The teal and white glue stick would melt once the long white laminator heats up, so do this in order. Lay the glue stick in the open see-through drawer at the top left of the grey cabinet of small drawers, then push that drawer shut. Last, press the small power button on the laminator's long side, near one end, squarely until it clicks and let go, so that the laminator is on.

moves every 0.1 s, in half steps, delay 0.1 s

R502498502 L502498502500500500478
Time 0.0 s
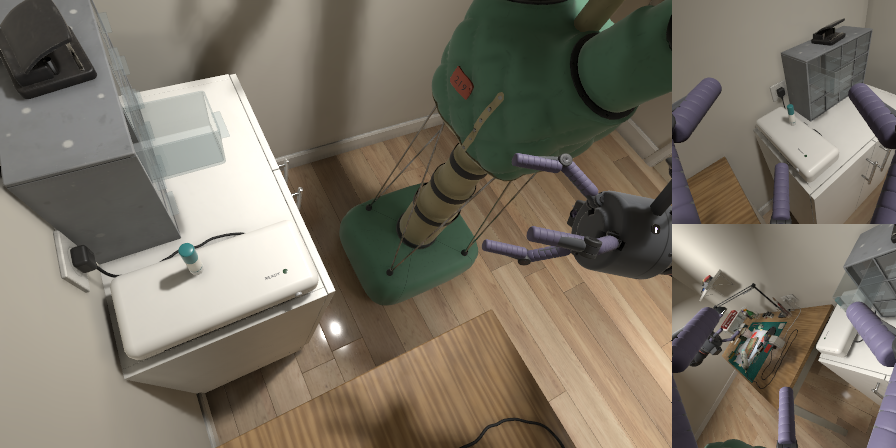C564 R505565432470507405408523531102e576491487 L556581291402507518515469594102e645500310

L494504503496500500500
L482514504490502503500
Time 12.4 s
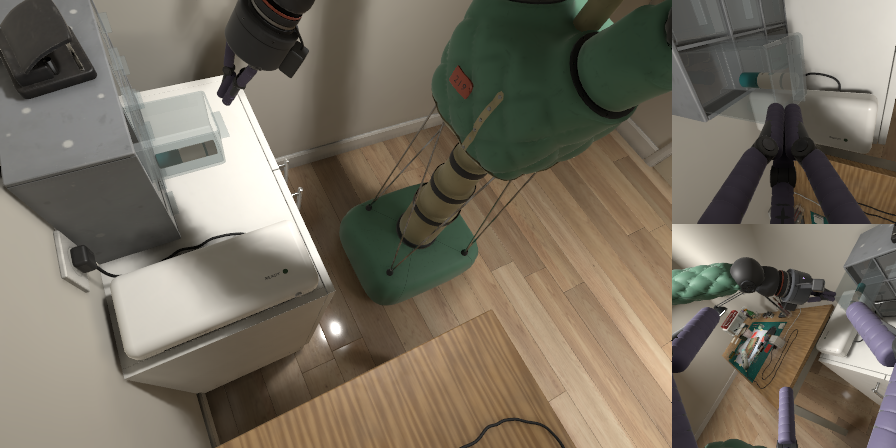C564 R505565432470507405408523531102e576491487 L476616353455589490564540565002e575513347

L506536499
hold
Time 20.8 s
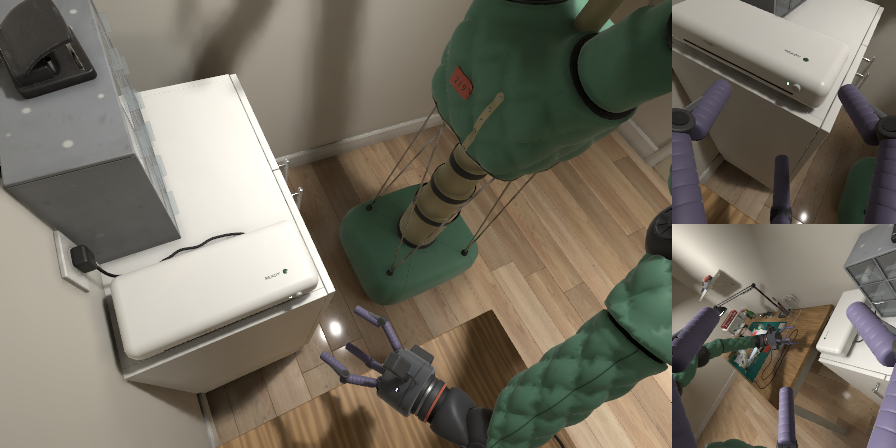C564 R505565432470507405408523531102e576491487 L526660272426534559536446576090e609577285

L502496502
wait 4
L500496504
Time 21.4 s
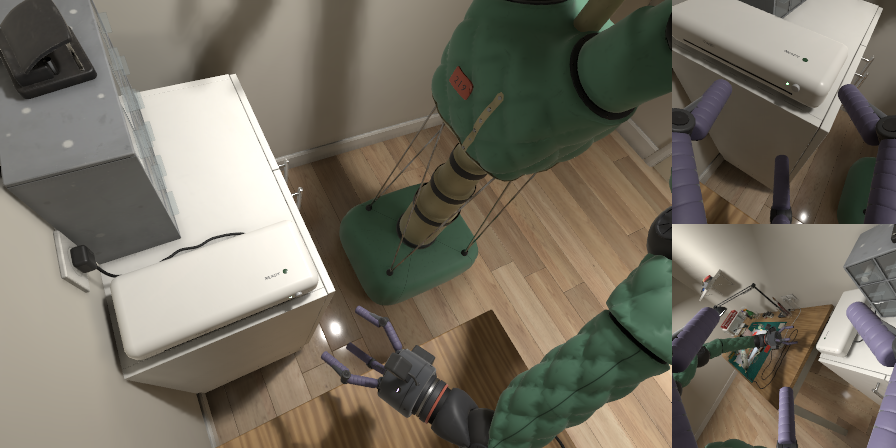C564 R505565432470507405408523531102e576491487 L527660272426534559536446576090e609577285

hold
hold
hold
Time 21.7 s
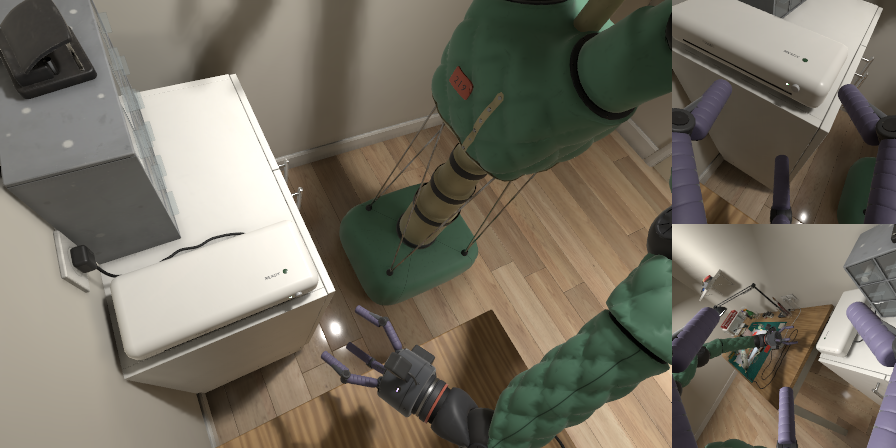C564 R505565432470507405408523531102e576491487 L526660273426533559536446576090e609577285

hold
hold
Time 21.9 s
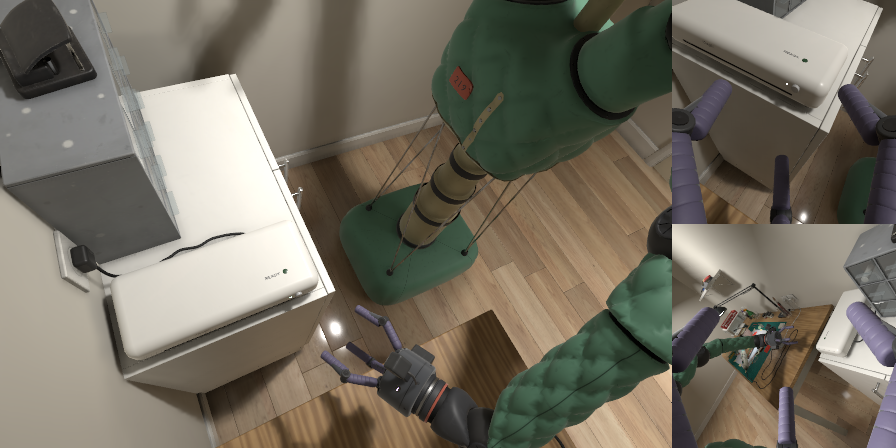C564 R505565432470507405408523531102e576491487 L526660273426534559536446576090e609577285

hold
hold
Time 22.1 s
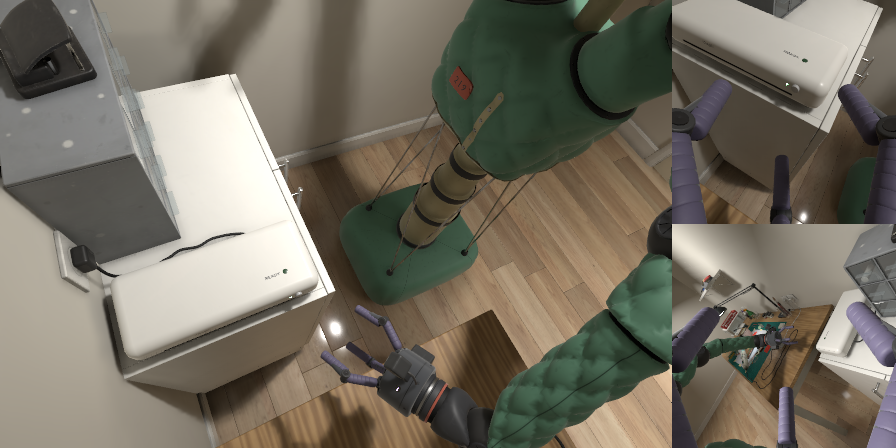C564 R505565432470507405408523531102e576491487 L526660273426534559536446576090e609577285

hold
hold
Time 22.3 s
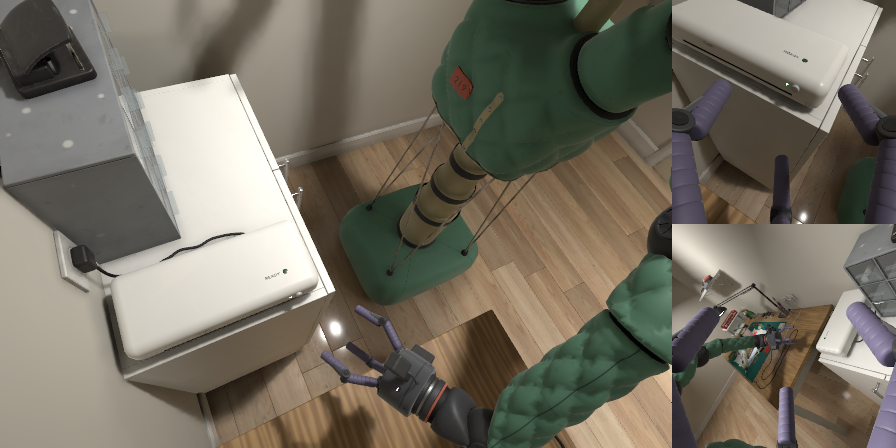C564 R505565432470507405408523531102e576491487 L526660273426534559536446576090e609577285

hold
hold
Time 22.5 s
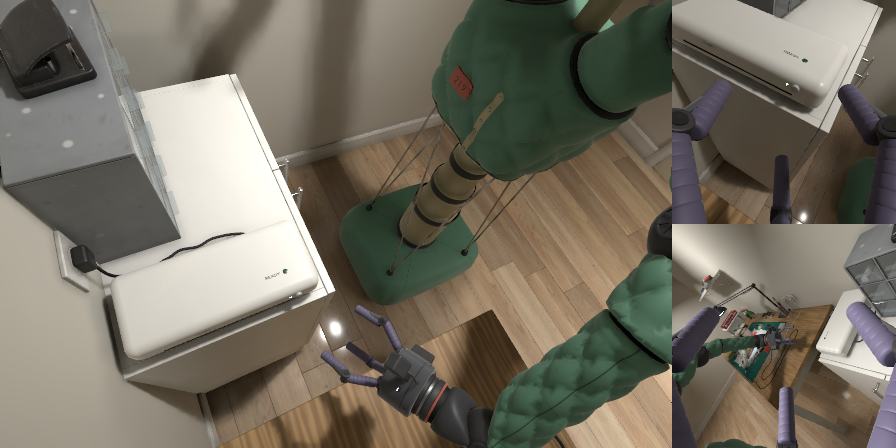C564 R505565432470507405408523531102e576491487 L526660273426534559536446576090e609577285

done
